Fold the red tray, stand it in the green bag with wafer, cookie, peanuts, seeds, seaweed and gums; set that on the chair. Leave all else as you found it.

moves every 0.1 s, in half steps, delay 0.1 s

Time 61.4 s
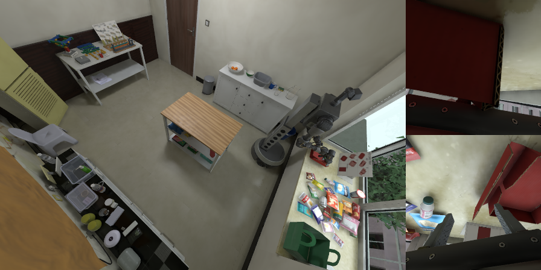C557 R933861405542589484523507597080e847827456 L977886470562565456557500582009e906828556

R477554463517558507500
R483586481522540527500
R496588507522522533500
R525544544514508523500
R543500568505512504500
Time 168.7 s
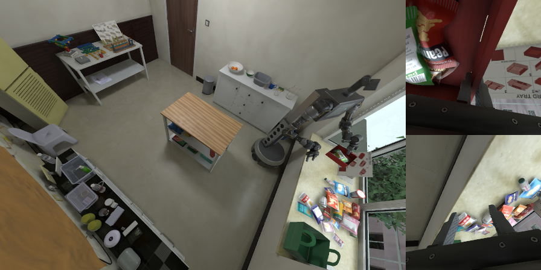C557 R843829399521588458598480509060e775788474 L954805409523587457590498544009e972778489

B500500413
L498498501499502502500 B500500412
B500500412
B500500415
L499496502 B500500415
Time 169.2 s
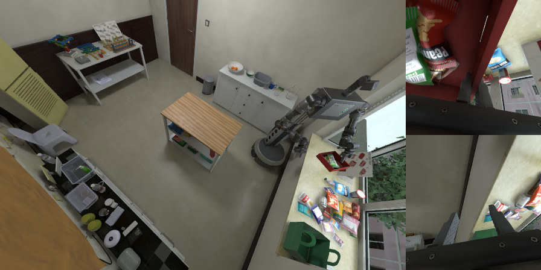C557 R808829410507588454595480478060e767788503 L916805384508588452599498512009e958778456

B500500418
B500500420
B500500423
B500500429
B500500434
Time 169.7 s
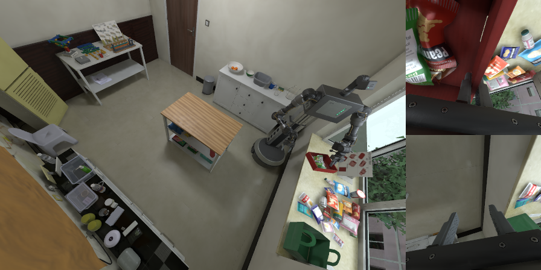C557 R779829430494588454585480451060e767788530 L876805374493588452599498483009e937778430

B500500438
B500500442
B500500448
L501498502 B500500453
B500500460
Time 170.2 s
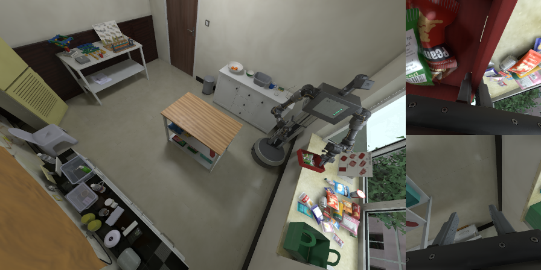C557 R763829449484588456573480434060e772788548 L845805373483588454593498463009e918778416

B500500467
R502498499 B500500473
B500500479
L502498501501498502500 B500500486
R501500498 B500500493
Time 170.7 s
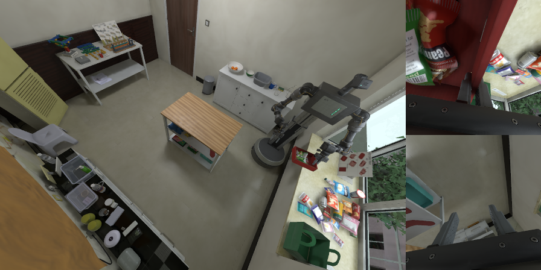C557 R757829458480588458566480427060e775788555 L832805376479587456589498454009e910778412

B502500499
B506500500
B512500500
B519500500
B525500500
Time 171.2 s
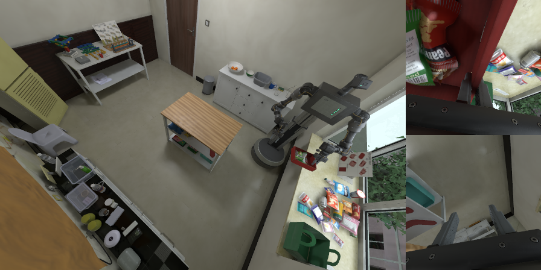C557 R755828458479588458565480426060e774788554 L829805374478587456588498453009e907778409

B530500500
B535500500
R500500500 B540500499
B546500499
B550500499
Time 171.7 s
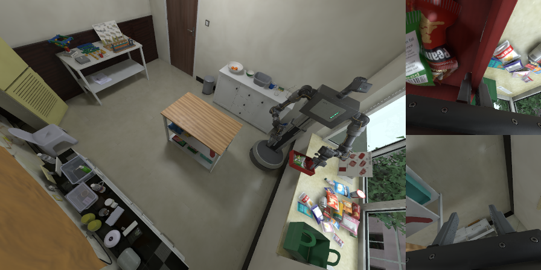C557 R744828445479588458565480426060e763788541 L818805361478587456588498453009e897778396

B555500499
B559500499
B563500499
B565500499
B569500499
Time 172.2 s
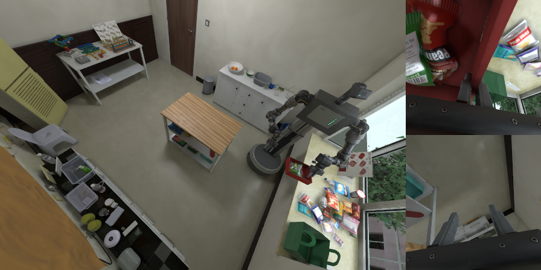C557 R723829420479588458564480426060e740788513 L797805336478587457588498453009e873778368

B570500499
B574500499
B574500499
B577500499
B576500499
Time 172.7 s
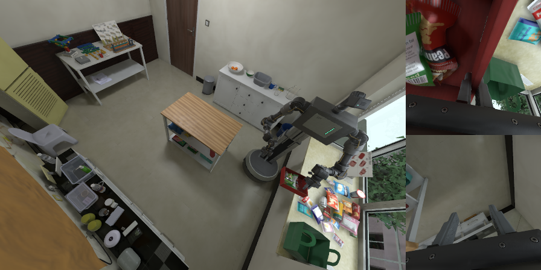C557 R699829391479588458564480426060e716788484 L772805306478587457588498453009e848778338

B577500498
B577500498
B576500499
B574500499
B572500499
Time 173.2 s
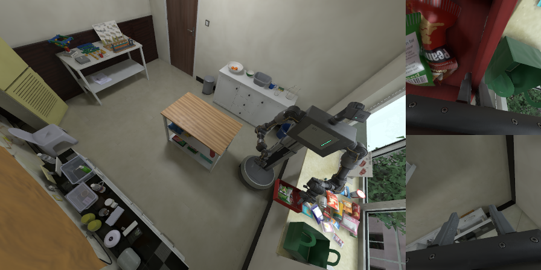C557 R675829363479588458564480426060e696788460 L748805279478588457588498452009e827778313

B571500499
B567500499
B564500499
B560500499
B558500499
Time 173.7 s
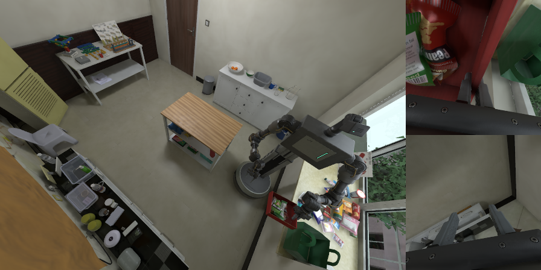C557 R650829333478588459564481425060e668788427 L722806248478588457588498452009e799778280

B553500499
B548500499
B543500499
R503496503499500502500 B539500499
R501498502 B532500499
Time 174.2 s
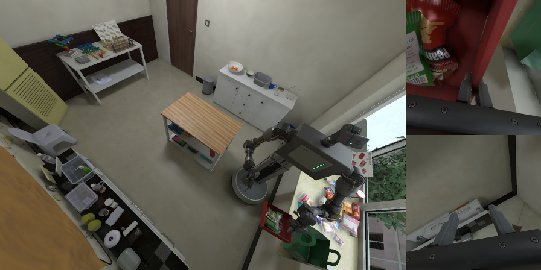C557 R634829315478588459563481425060e655788411 L706806230478588457588498452009e785778264

B528500500
B522500500
B516500500
B510500500
hold
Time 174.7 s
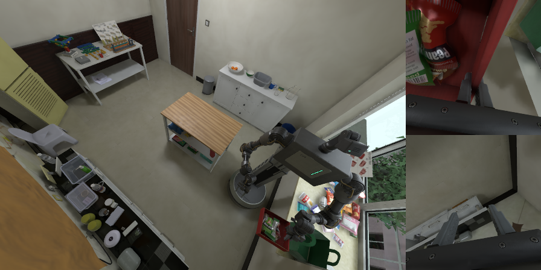C557 R625829304478588459563481425060e645788401 L697806219478588457587498451009e777778253

B502500506
B502500515
B504500527
R501500496 L502498499 B506500537
B508500548
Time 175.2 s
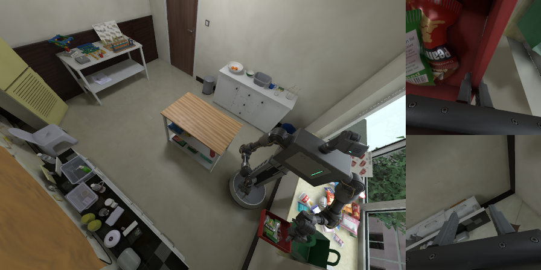C557 R627828298480588457567481428060e640788393 L703805217480587456590498456009e782778255

B510500556
R502500499 L501498502 B511501565
B512501571
B513501576
R500500500500498500500 B514501578
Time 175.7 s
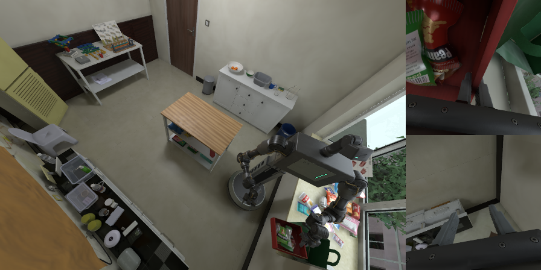C557 R640829271490588454581481445060e631788366 L733805210490587452597498477009e802778265

B514501581
B514501582
B514501581
L501498502 B514501578
B513501576
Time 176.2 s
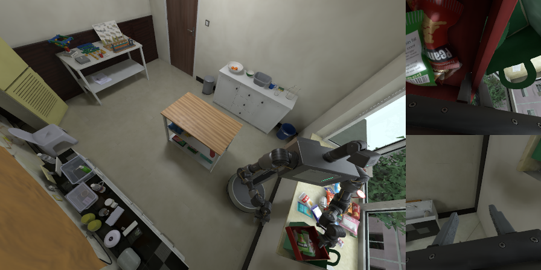C557 R662829245503588453593481470060e629788338 L768805210503587452600498504009e818778280

B512501571
L498496501 B511501562
B510501555
B508501547
L496498501 B506500537
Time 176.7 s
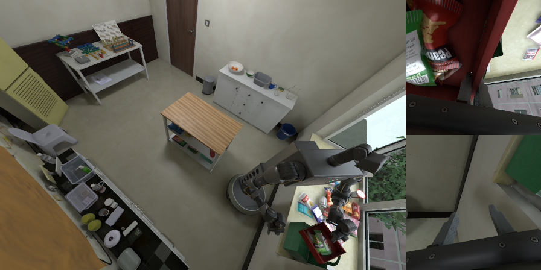C557 R691829226515588455598481495060e635788305 L802805220516587454595498530009e833778302

R498498501 B505500526
B503500515
R496500501500502500500 L496496499
hold
hold
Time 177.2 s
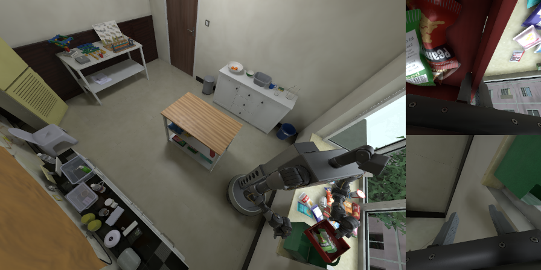C557 R698829222518588457598481501060e637788299 L810805223519588455593498536009e834778306

hold
hold
hold
L500498500
hold
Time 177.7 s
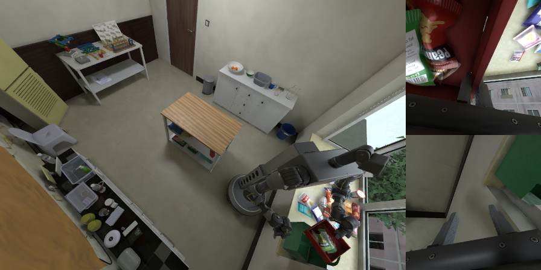C557 R698829222517588456598481501060e636788299 L810805223519587455593498536009e834778306

L498498501
hold
hold
hold
hold
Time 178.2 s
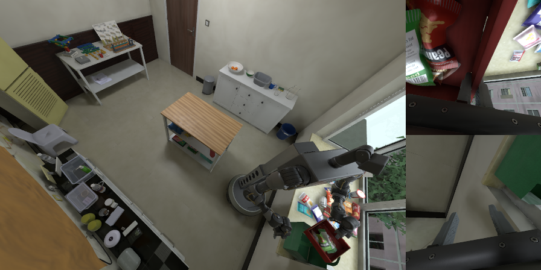C557 R698829222517588456598481501060e636788299 L810805223519587455593498536009e834778306

hold
hold
R526486497492476506510 L520498539503484503500
R552474493486454513500 L541498578509466505500
R563466490481444516500 L556498598511460505500
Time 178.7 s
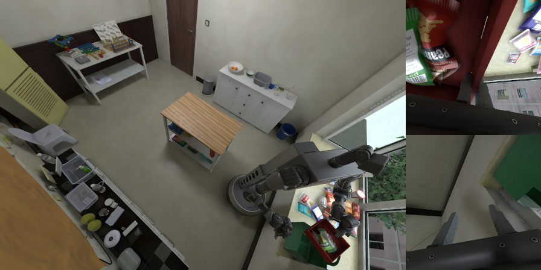C557 R702826221521587455597486517070e636787295 L813805231523589460588498547009e843773308

R566468493482442514500 L553500600512458508500
R562468492482442514500 L551506599512458508500
R562468492484442514500 L547514594511458505500e545468546
R562468492484442514500 L541538584511458505500
R564470493484442514500 L537562570509460505500
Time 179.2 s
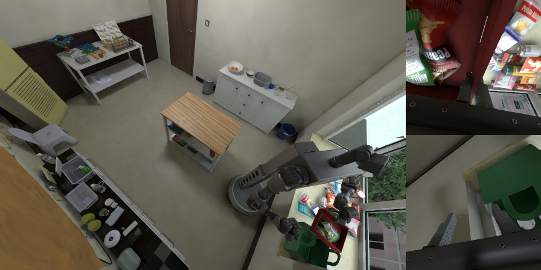C557 R719817219533583455576504565070e642786281 L827809255531593480566495575009e856764319

R566474493481442516500 L530582556507474504500
R564476493481442516500 L522582539
R566480493484442514500 L510554524
R564484493484444514500 L502518509
R566490493482442514500
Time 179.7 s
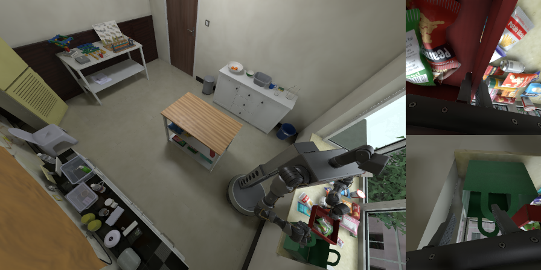C557 R735812217543582461537523590070e649782268 L832825264532594487557492582009e851770329

R568494494482442514500
R570498494482442514500
R568498496484444514500 L498498501498500501500
R568498496484442514500
R566498493482442514500
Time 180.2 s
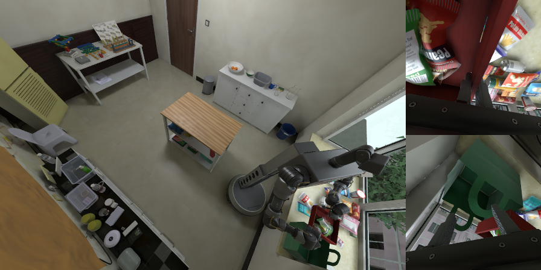C557 R753811216549583473484539590070e659775254 L832825264532594486557493582009e851770329

R566502493482442514500
R566500493481442516500
R564500495481444516500 L498496499
R559500496484448514500
R538500498490466508500
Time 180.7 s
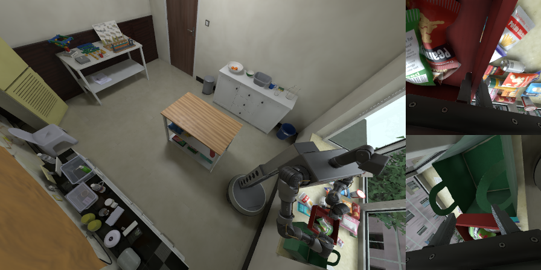C557 R772812214548586486434547558070e678761240 L832825264532594486557493582009e851770329

R513498499
R498498499500498500500
hold
hold
hold
